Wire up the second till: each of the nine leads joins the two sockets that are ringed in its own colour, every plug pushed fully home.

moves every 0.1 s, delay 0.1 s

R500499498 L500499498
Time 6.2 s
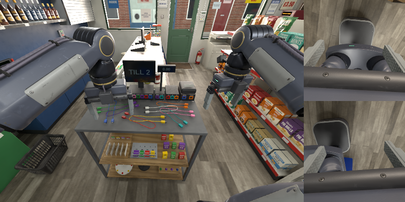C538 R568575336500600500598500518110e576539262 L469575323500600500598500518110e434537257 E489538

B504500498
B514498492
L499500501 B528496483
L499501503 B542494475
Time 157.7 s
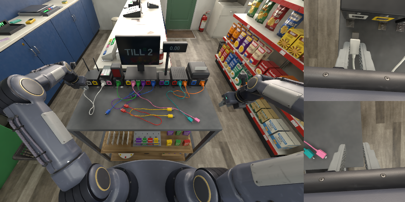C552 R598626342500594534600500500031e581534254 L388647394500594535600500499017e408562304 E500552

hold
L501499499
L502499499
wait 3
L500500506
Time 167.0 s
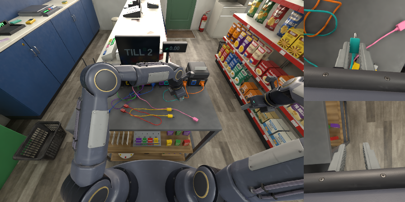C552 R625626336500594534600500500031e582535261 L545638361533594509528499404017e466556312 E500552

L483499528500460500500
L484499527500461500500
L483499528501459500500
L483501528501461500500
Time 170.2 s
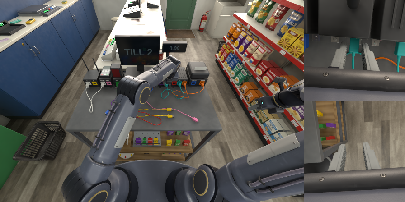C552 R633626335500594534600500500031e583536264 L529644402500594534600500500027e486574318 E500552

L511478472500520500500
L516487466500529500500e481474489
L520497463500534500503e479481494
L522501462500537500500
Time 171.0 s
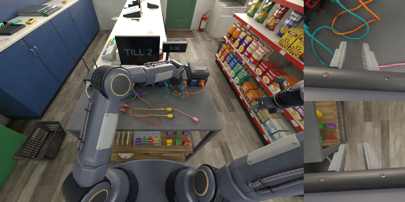C552 R633626335500594534600500500031e583536264 L544639374526594522562501422029e473558312 E500552

L521501463500537500500
L522502461500538499500
L521502461500538500503
L520502463500537500500
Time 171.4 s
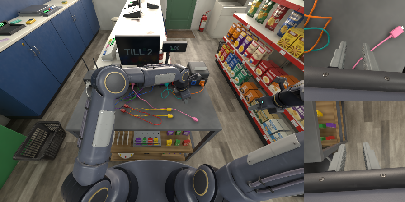C552 R633626335500594534600500500031e583536264 L553639360534594507518500402029e470560315 E500552

L520501463500537500500
L520502464499536500500
L519501465500535500500
L514501472500527500500
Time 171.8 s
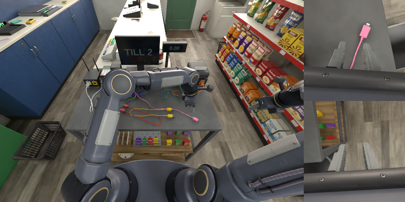C552 R633626335500594534600500500031e583536264 L563641343531594486459500409032e474566318 E500552

L510500480500519499500
L504500491500509499500
L500500497500503500500
L499499499
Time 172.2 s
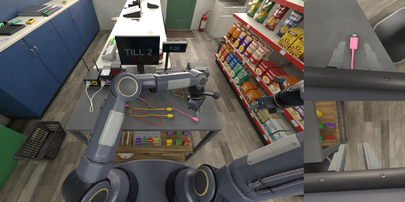C552 R633626335500594534600500500031e583536264 L566641336527594479438500421032e479570319 E500552

hold
L499500499500500500496
L499507499
L499516499
L499523499500499500500
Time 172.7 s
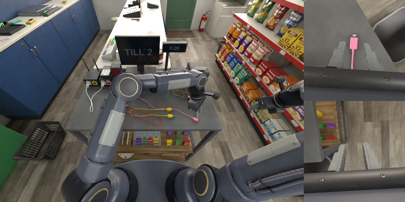C552 R633626335500594534600500500031e583536264 L567642336527594479438500422029e480571319 E500552

L499525499
L499522499
L499517499
L498509499
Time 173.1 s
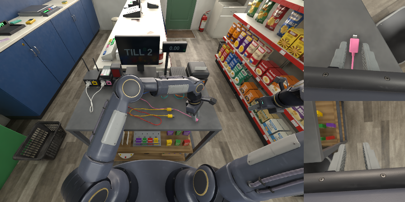C552 R633626335500594534600500500031e583536264 L567652336527594479438500421028e481574321 E500552

hold
L499499499
L500499499500500500472
hold
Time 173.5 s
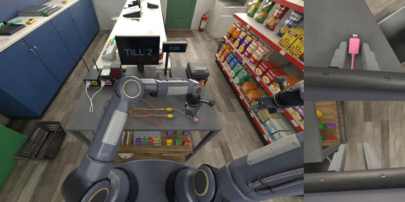C552 R633626335500594534600500500031e583536264 L566655336527594479439500421028e481575322 E500552

L499499499
hold
hold
hold
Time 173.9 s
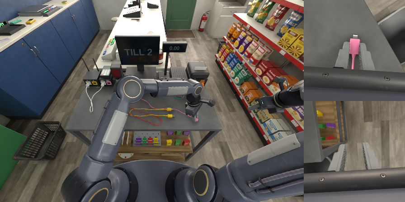C552 R633626335500594534600500500031e583536264 L566655336527594479439500421017e481576322 E500552

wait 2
L498487499
L496474501500498500500
L488463510500493499500
L477459519500486500500
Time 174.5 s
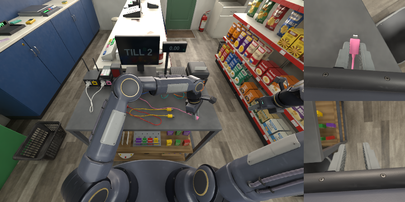C552 R633626335500594534600500500031e583536264 L565648337527594479440500420017e480573321 E500552

L466457529500480500500
L461461531500478500500
L456464533500476500500
L451467531500474500500
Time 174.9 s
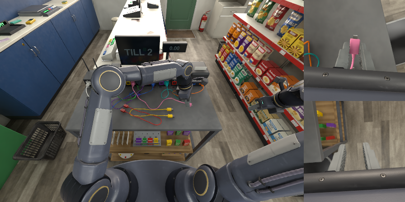C552 R633626335500594534600500500031e583536264 L554633347532594487462500407017e467562317 E500552

L447473527500473500500
L443477524500473500500
L441484520500474501500
L437487517500473501500
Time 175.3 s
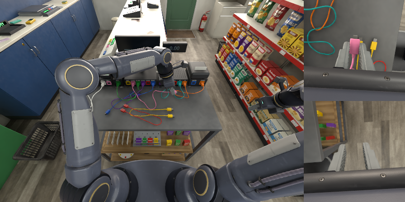C552 R633626335500594534600500500031e584536264 L529620361535594502505500400017e452552310 E500552

L436490514500473500500
L435491512500474500500
L436493512500474500500
L435493512500474500500
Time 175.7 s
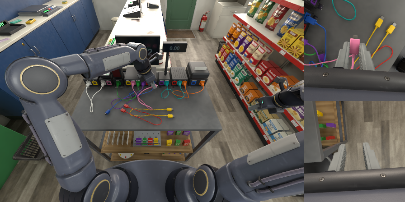C552 R633626335500594534600500500031e584536264 L502616368531594515544500410017e438545299 E500552

L436495510500474500500
L436497510500474501500
L436500509500474501500
L435502508500473500500
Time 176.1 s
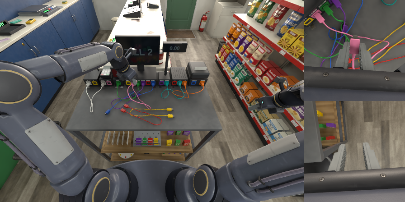C552 R633626335500594534600500500031e584536265 L477614372524594525572500430017e430541289 E500552

L435505506500473500500
L434509505500472500500
L437515507500473500500
L440521510500475501500
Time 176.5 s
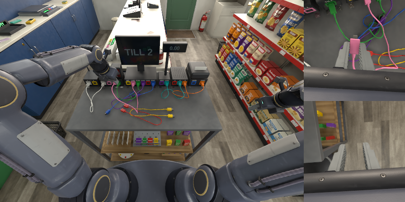C552 R633626335500594534600500500031e584536265 L446618376511594533595499470017e426539283 E500552

L451531518500480501500
L463540525500484500500
L477545527500490500500e495523537
L487544526
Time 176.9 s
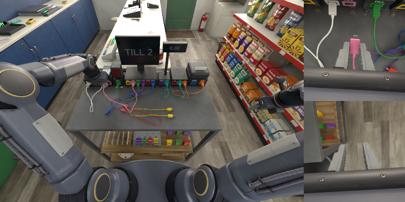C552 R633626335500594534600500500031e584536264 L427632385501594534600499497017e424544291 E500552

R499499498 L494537521501499500500
L497526515
L499513507
hold
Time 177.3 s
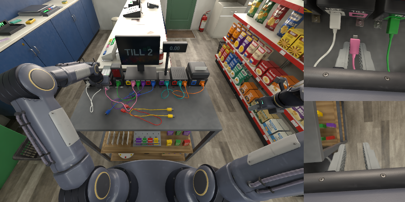C552 R633626334500594534600500500031e584536264 L424647393501594534600499500017e423553304 E500552

hold
hold
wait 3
L501499499
hold
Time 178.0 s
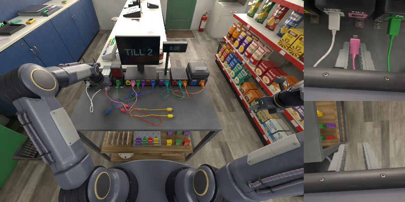C552 R633626335500594534600500500031e584536264 L425647393501594534600500499017e423554304 E500552

hold
hold
L500500507
L500501515
L500501518500500501500
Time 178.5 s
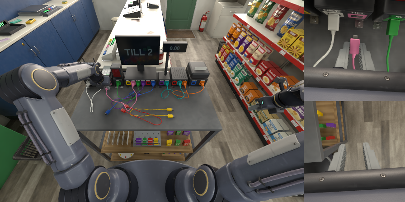C552 R633626335500594534600500500031e584536264 L425647395501594534600500499017e423554305 E500552

L499500517
L499499515
L500500515501500500500
L500500515503500500500
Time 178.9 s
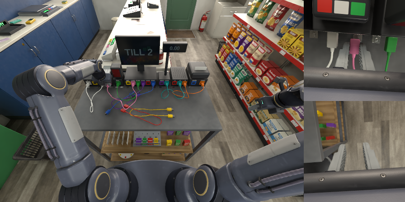C552 R633626334500594534600500500031e584536264 L425647402500594534600500499017e424559311 E500552

L500500517505500500500
L499499516
hold
hold
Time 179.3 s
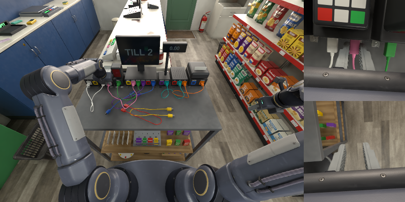C552 R633626335500594534600500500031e584536266 L425648405500594534600500500017e425561314 E500552

L499499507503500500500
L499499500501500500510
L500499499501500500509
hold
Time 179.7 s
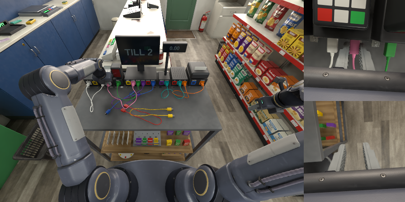C552 R633626335500594534600500500031e584536265 L425647404500594533600500500017e425561313 E500552

hold
hold
hold
L499498497
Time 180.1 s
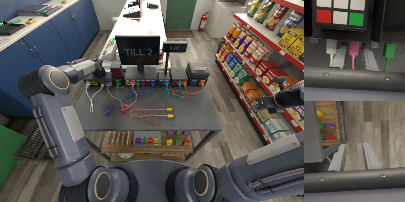C552 R633626335500594534600500500031e584536264 L425648404500594534600500499026e425560312 E500552

L499489495
L502479491500501500500
L517476486500507500500
L535481482500514500503
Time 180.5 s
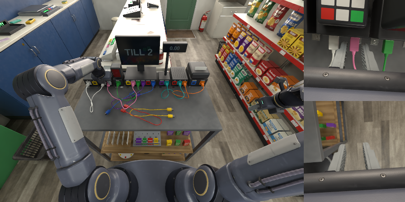C552 R633626334500594534600500500031e584536264 L425645402500594534600500499026e425557309 E500552

L550490481500521500500
L558499481500525500504
L562503481500527500500
L563503481500527499503
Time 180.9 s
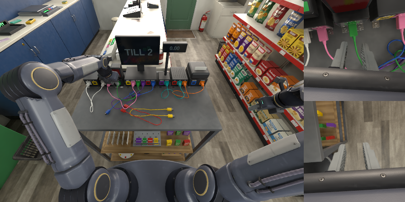C552 R633626335500594534600500500031e584536264 L444639395509594533596501472028e426552304 E500552

L561503482500527499500
L556504483500525500500
L545503485500520500500
L531501489500513499500
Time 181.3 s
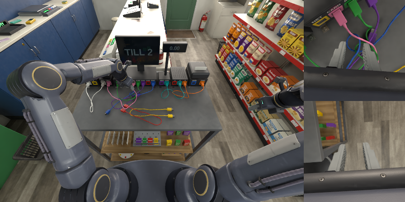C552 R633626335500594534600500500031e584536264 L467640388520594528580500440031e430552306 E500552

L515500494500507499500
hold
hold
hold
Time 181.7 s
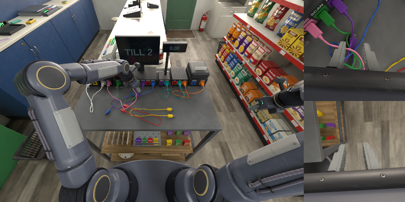C552 R633626335500594534600500500031e584536264 L479641384525594524569500427031e431553307 E500552

hold
hold
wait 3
L506503503500499500469
L514506507
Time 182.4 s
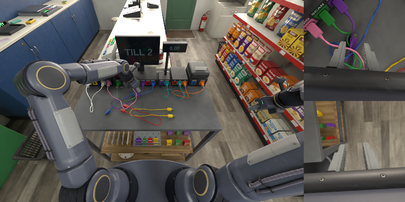C552 R633626335500594534600500500031e584536264 L479641384525594524569500428031e431553307 E500552

L519508510500499500500
L517507509500498500500
L510504505
hold
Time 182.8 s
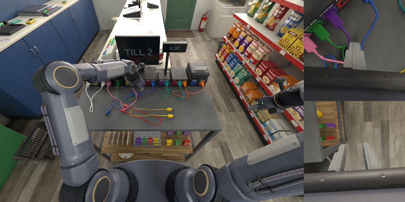C552 R633626334500594534600500500031e584536264 L486645388524594524571500429000e436556312 E500552

hold
hold
L500507500
L500514501
L500519501
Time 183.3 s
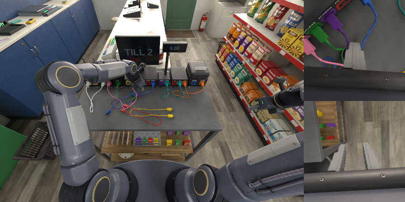C552 R633626334500594534600500500031e584536264 L487646389524594524571500429000e437557313 E500552

L498518501
L493512501
L489505501500500500527
L492500501
